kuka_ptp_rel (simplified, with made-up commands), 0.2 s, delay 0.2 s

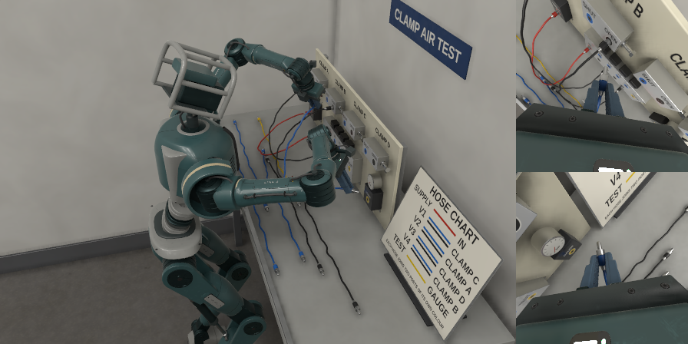R joints 105 31 -98 107 -107 97 -69, 501 -155 193, 41 -31 -86, -61 -79 0, 14. L joints 129 36 -107 101 -89 95 -85, 503 205 321, 41 30 -86, 59 -81 0, 13. Torso joints 366. Base. Camera -64 -1424 1228, 17 80 -58, 97 -23 -4

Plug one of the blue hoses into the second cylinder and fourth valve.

R: PTP_REL {A1 -0.60, A2 -6.76, A3 0.66, A4 -3.61, A5 -0.33, A6 -1.46, A7 -2.52}
R: GRIP(0.2)
L: PTP_REL {A1 -0.35, A2 5.96, A3 0.12, A4 2.85, A5 -1.62, A6 -2.63, A7 -7.80}
L: GRIP(0.4)
